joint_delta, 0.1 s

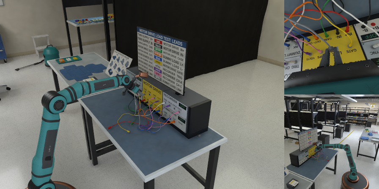R joints -6 15 83 -18 39 25, 962 46 187, 69 -12 -71, 17 99 -1, 14. Camera -125 -1305 1070, 56 69 -46, 77 -64 -2

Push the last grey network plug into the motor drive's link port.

R502538468524487472486
